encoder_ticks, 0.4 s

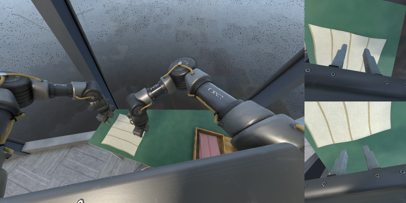R joints 83 -6 -115 101 -67 -12 -43, 374 11 89, 0 0 -100, 86 -51 0, 39. L joints 87 26 -120 98 -59 -6 40, 495 217 89, 0 0 -100, 86 -51 0, 39. Torso joints 823. Base. Camera 124 -11 731, 60 -10 -79, -16 -99 0
2990,1980,735,3203,1284,1914,1561,39,3042,2345,682,3162,1376,1975,2504,39,823,0,0,2048

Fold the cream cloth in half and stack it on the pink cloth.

2990,1980,735,3203,1283,1914,1567,39,3041,2342,682,3159,1375,1975,2505,39,823,0,0,2060
